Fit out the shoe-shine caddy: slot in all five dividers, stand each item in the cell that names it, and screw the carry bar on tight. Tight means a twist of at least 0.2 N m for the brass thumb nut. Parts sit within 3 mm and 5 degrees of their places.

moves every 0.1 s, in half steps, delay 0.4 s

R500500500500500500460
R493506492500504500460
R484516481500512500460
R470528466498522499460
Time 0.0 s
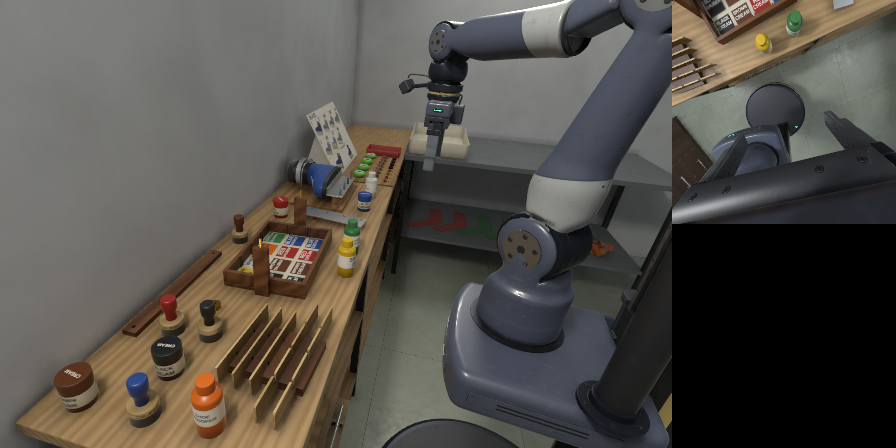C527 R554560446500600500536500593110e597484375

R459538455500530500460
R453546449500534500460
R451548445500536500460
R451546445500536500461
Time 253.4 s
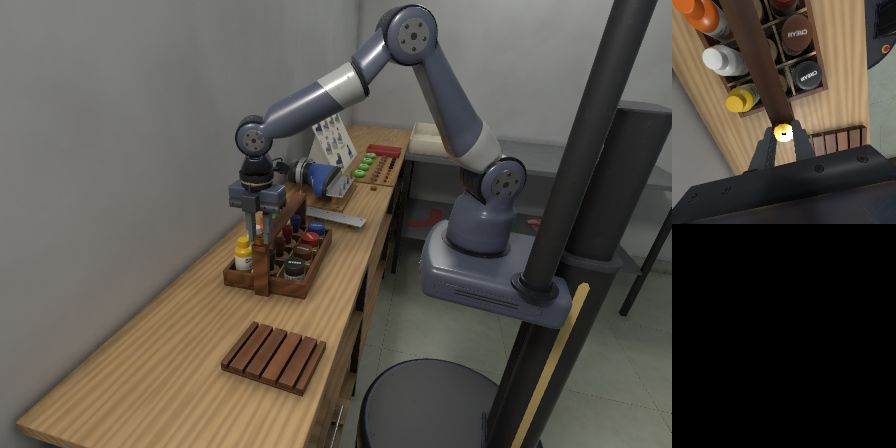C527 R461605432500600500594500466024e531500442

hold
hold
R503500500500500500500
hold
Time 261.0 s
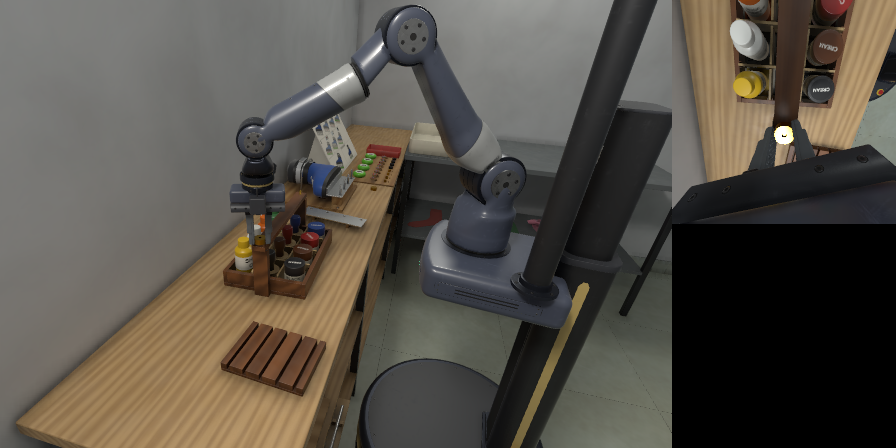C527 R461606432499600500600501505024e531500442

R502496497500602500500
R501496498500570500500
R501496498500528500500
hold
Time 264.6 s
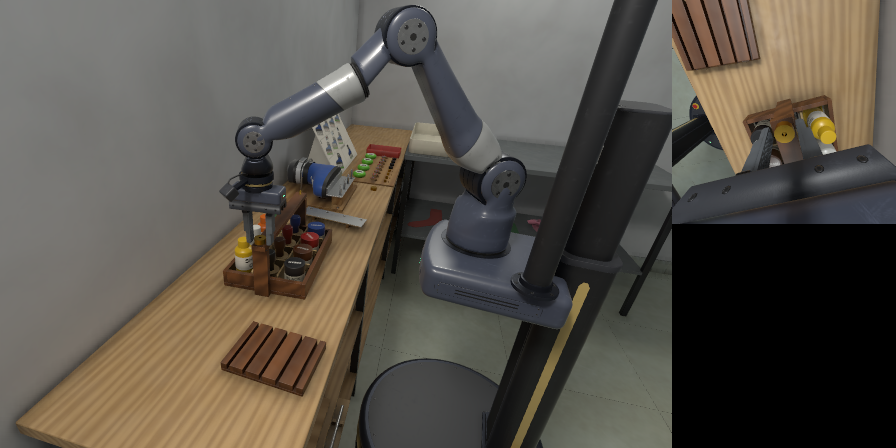C527 R461606431500600500400500509035e531500442

R502498501499396502500
R502498501499412502500
R503498502500452500500
R503498502500486500500
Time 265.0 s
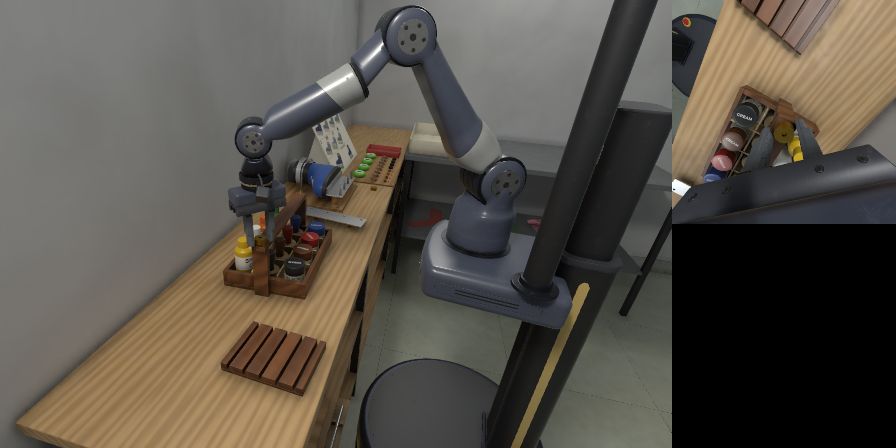C527 R461606431501600500424500435035e531500442

hold
R502498501500500500465
hold
hold
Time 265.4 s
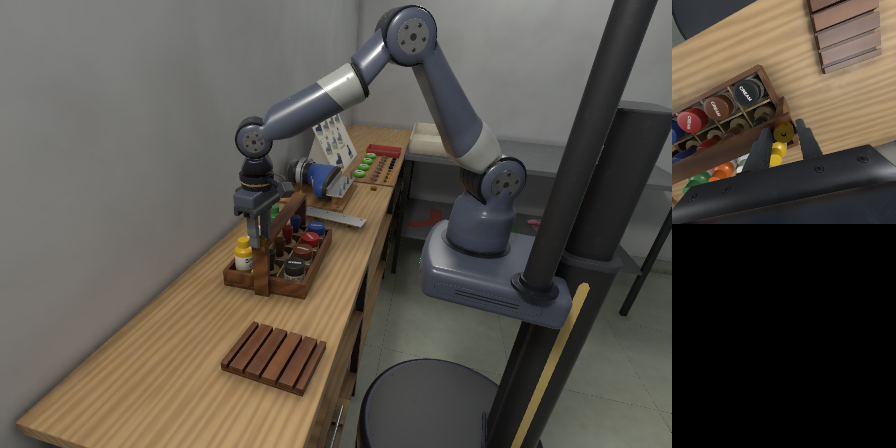C527 R461606431500600500464500407035e531500442

hold
R502498501499516502500
R502498501499556502500
R502498501500592500500
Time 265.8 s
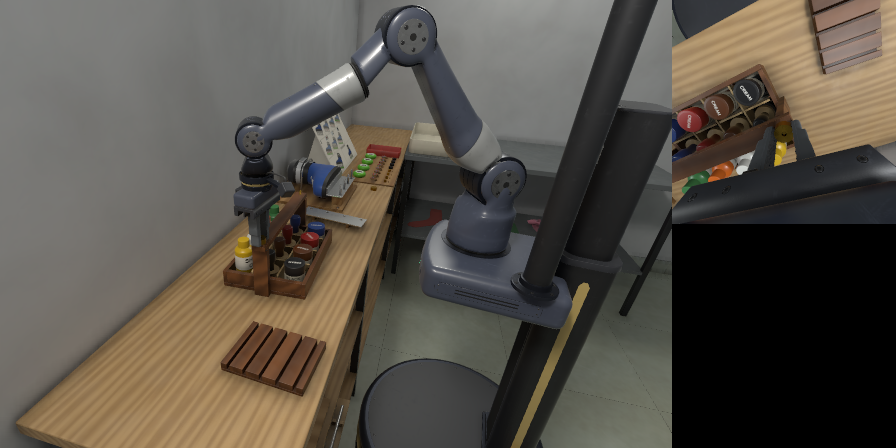C527 R461606431500600500465500406025e531500442

R502498501500602500500
R502498501500604500500
R502498501500604500500
R502498501502606501500
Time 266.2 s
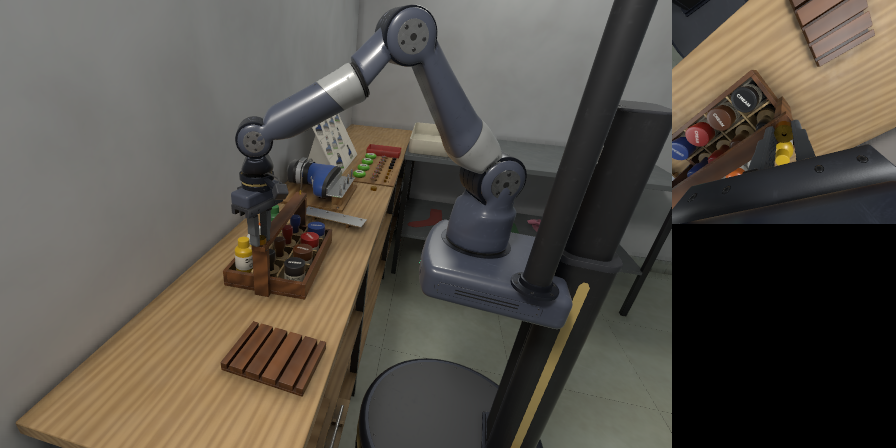C527 R461606431500600500441500419024e531500442

R503498502502606501500
R504498501500604500500
R504498501500604500500
R504498501500606500500
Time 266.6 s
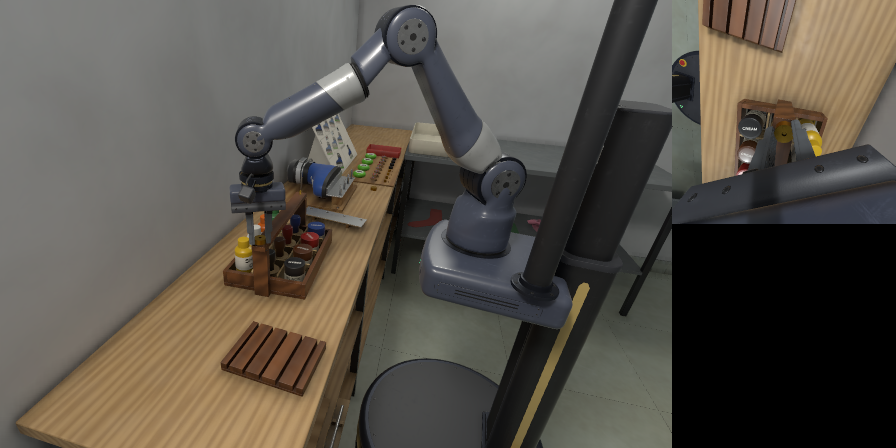C527 R461606431500600499401500485024e531500442

R504498501500606500500
R504498501501606498500
R504498501501604498500
R504498501500604500500
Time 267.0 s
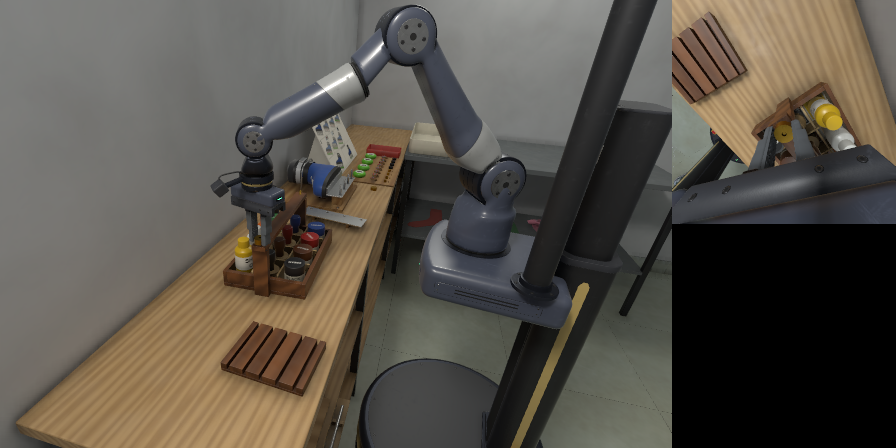C527 R461606431500600499419500559024e531500442

R504498501500604500500
R504498501500604500500
R504496501500604500500
R506496499501606498500
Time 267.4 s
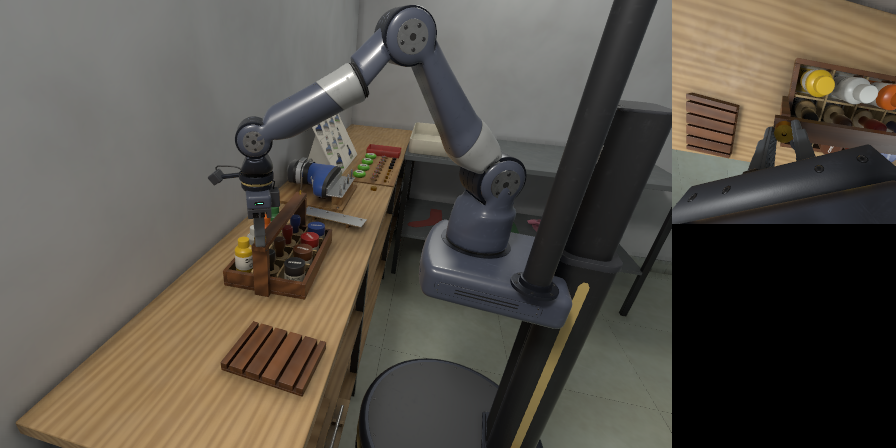C527 R461606431500600500485500599024e531500442

R506496499501604498500
R504496498500604500500
R504496498500606500500
R504496498500606500500
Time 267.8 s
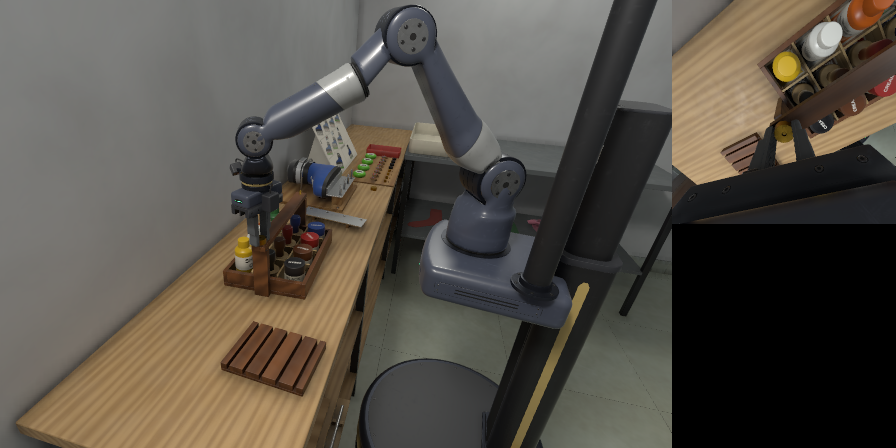C527 R461606432500600499559501581024e531500442

R504496498500604500500
R504496498501604498500
R503496500501604498500
R503496500500604500500
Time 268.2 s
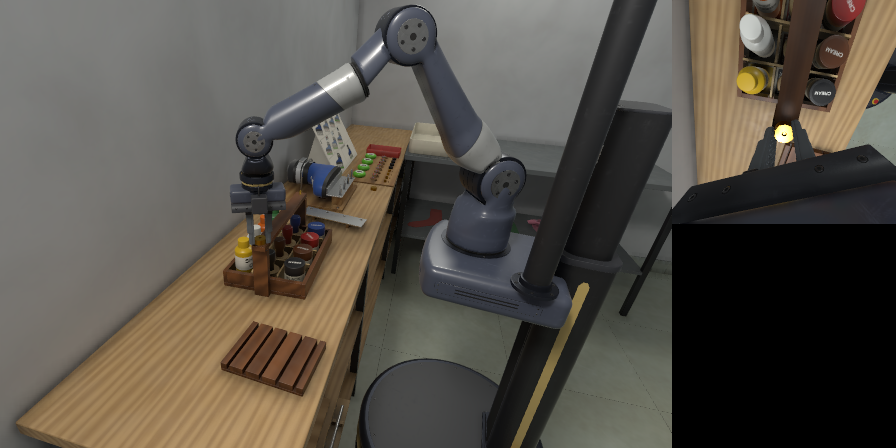C527 R461606432500600500599500515024e531500442

R503496500500606500500
R503496500500590500500
R503496500500548500500
hold
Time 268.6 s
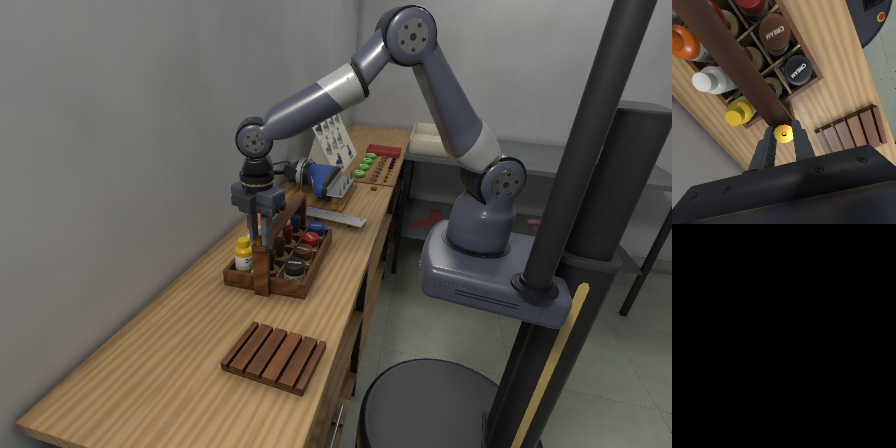C527 R461606432500600500581500441024e531500442

hold
R503496500500500500511
hold
hold
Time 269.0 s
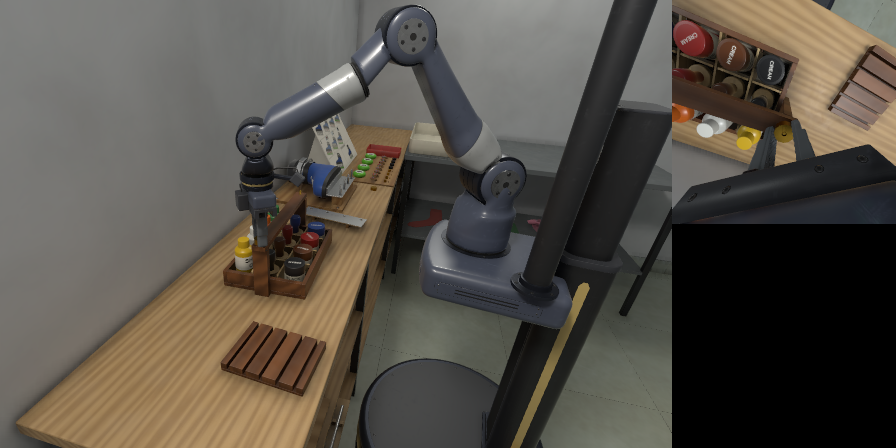C527 R461606432500600500542500409024e531500442

hold
R502500501500496500500
R502500501500464500500
R502498501500424500500
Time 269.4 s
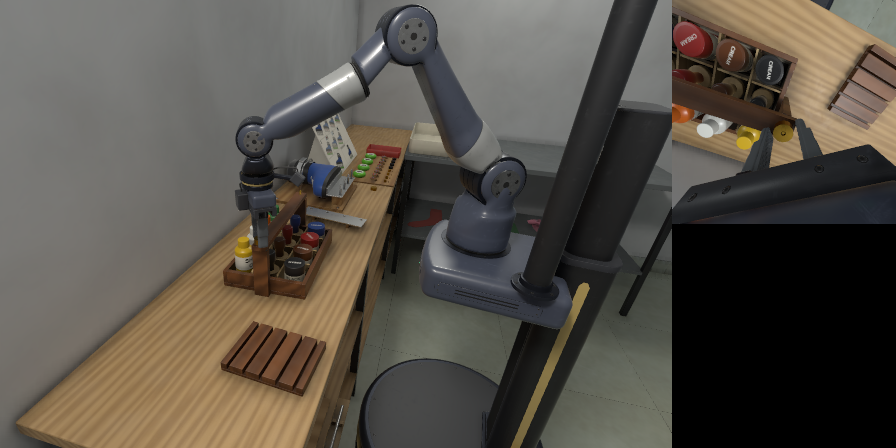C527 R461606431500600500542500409035e531500442

R503498502500400500500
R503498502500396500500
R502498501499396502500
R502498501497394500500
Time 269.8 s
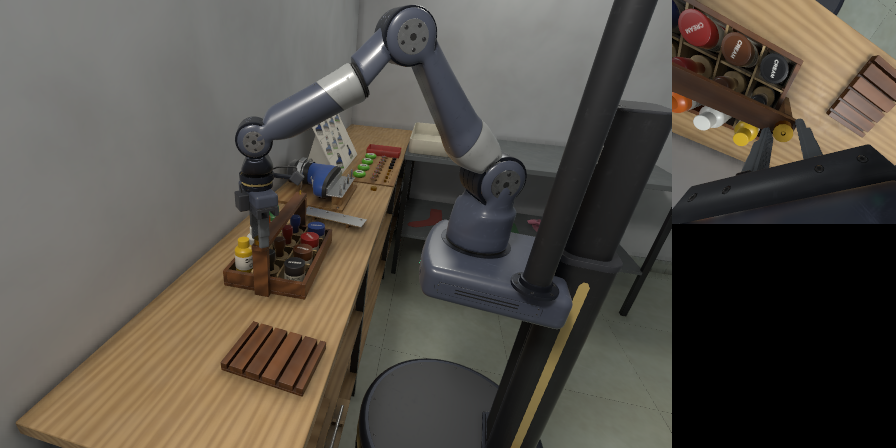C527 R461606431500600500558500419035e531500442

R502498501498396499500
R502498501500396500500
R502498501500396500500
R503498502500396500500
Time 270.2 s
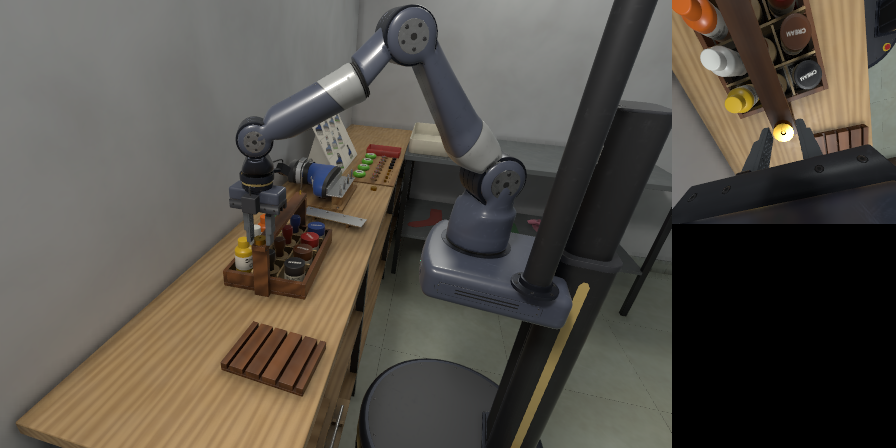C527 R461606431500600500599500483035e531500442

R503498502500396500500
R503498500500396500500
R503498500500394500500
R502498501498394499500
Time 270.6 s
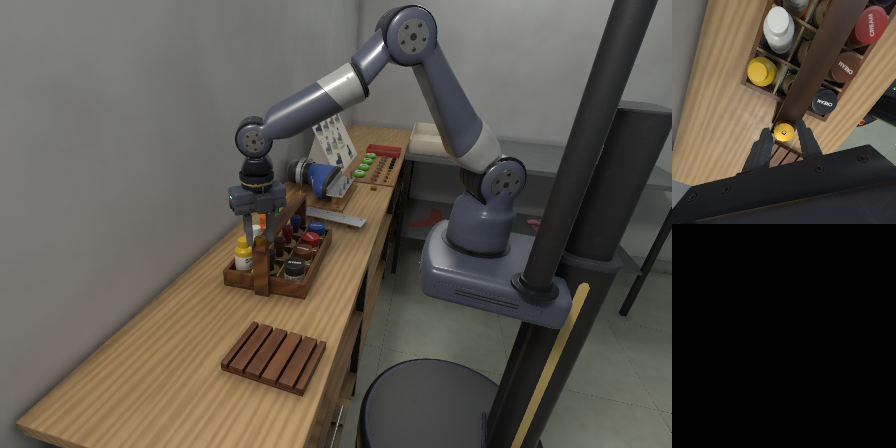C527 R461606431500600500582500558035e531500442

R503498502498396499500
R503500502499396502500
R502498501499394502500
R502498501500394500500
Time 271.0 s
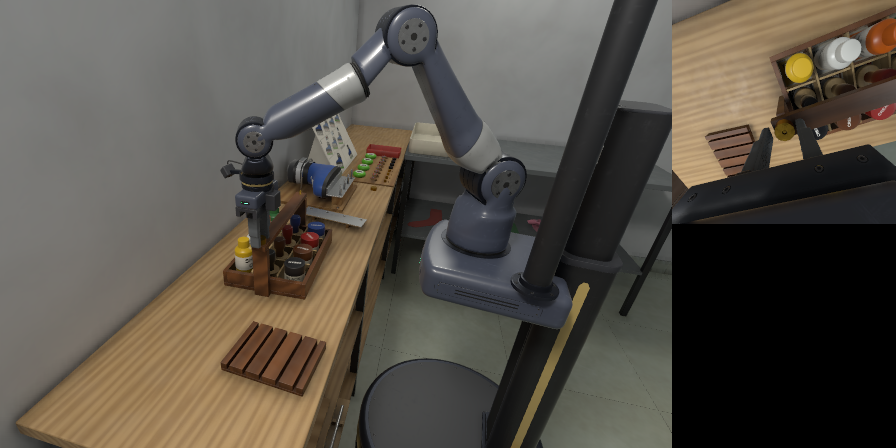C527 R461606431500600500517500599035e531500442

R502498501500394500500
R502498501500396500500
R502498501500396500500
R503498502500396500500
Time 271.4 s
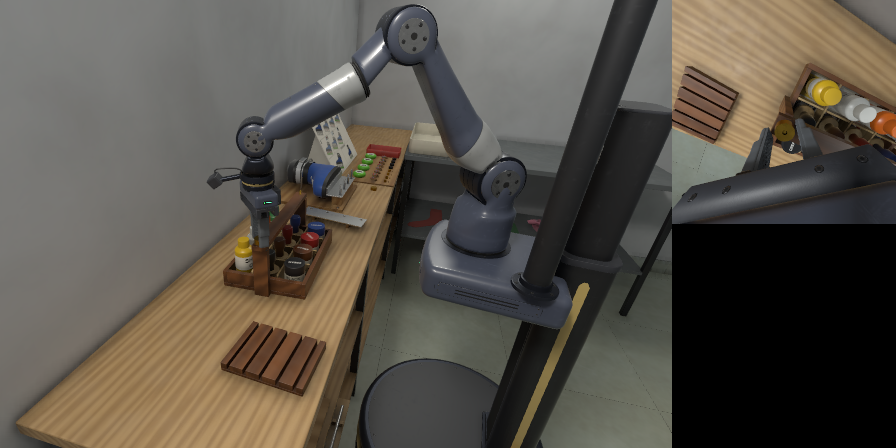C527 R461606431500600500442500582035e531500442

R503498502500398500500
R502498501500396500500
R502498501500396500500
R502498501498396499500
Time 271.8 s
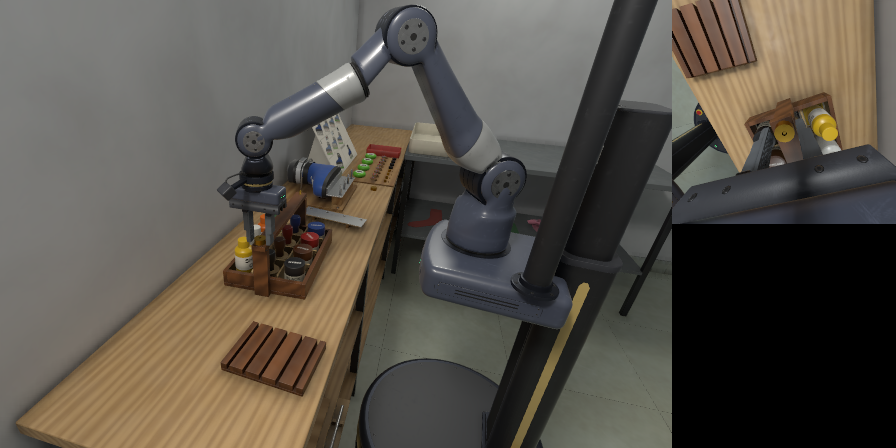C527 R461606431500600500401500517035e531500442

R502498501497396500500
R502500501499396502500
R503498502500430500500
R504498501500472500500
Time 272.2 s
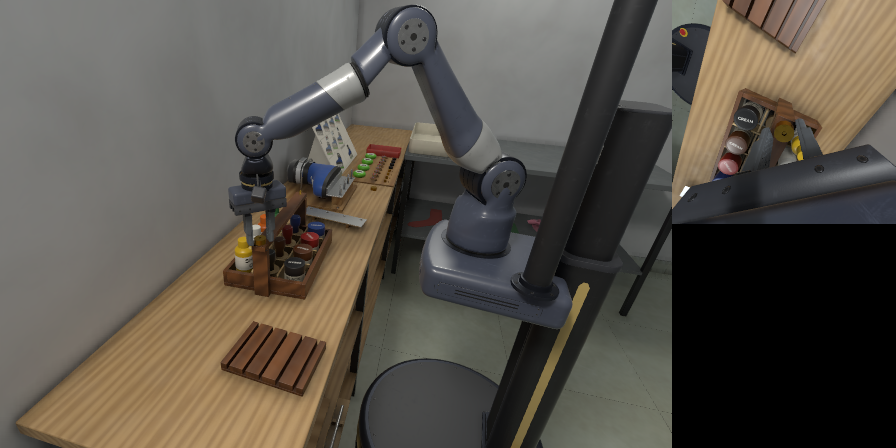C527 R461606431500600500418500443035e531500442

hold
R502498501500500500465
hold
hold
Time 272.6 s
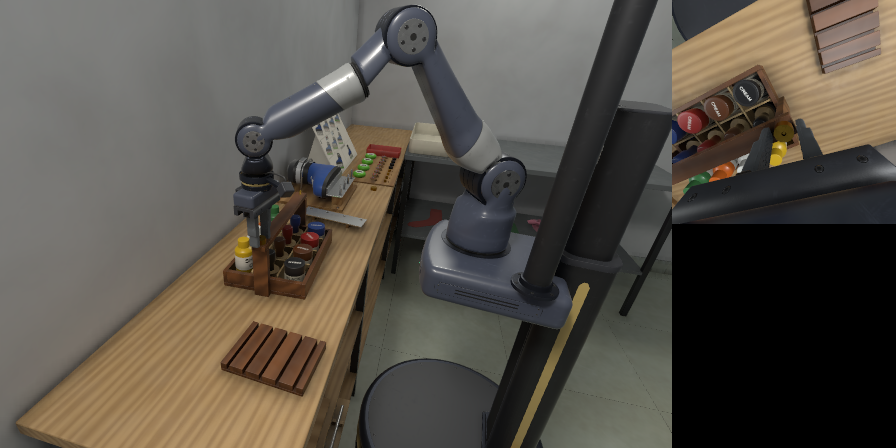C527 R461606431500600500465500406035e531500442

hold
R502498501499504502500
R502498501499536502500
R502498501500578500500
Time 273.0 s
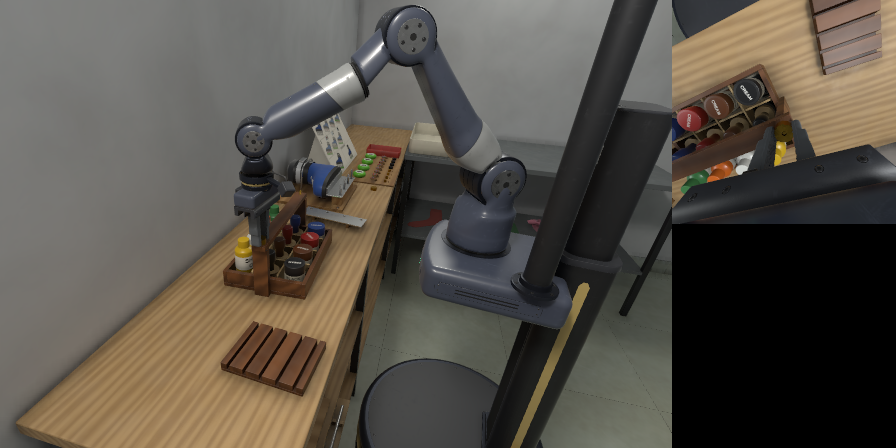C527 R461606431500600500466500406025e531500442

R502498501500600500500
R502498501500604500500
R502498501502604501500
R502498501502604501500
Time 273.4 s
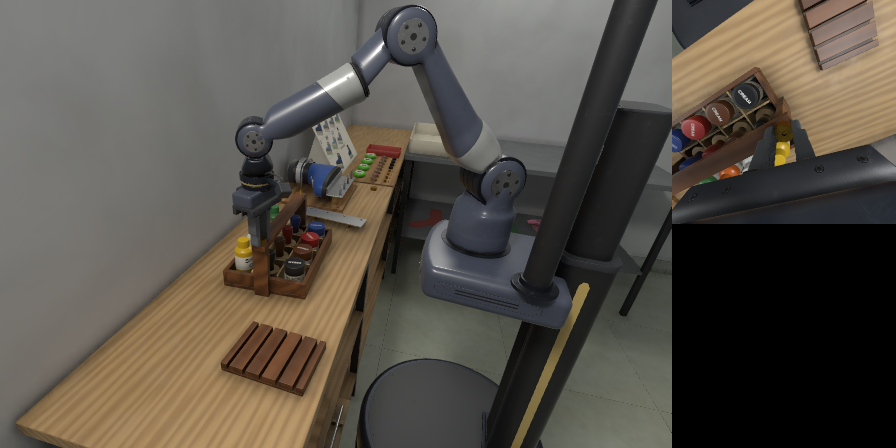C527 R461606431500600500449500414024e531500442

R503498502500604500500
R503498502500604500500
R503498502500606500500
R504498501500606500500
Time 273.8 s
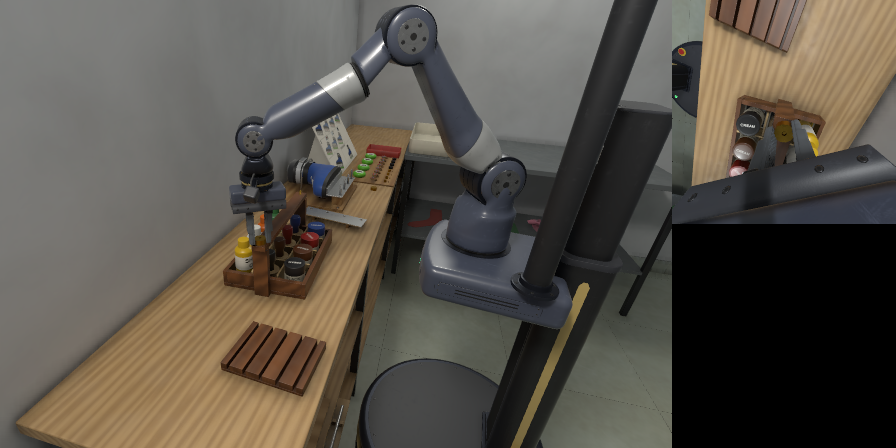C527 R461606431500600500403500475024e531500442

R504498501500606500500
R504498501501604498500
R504498501501604498500
R504498501500606500500
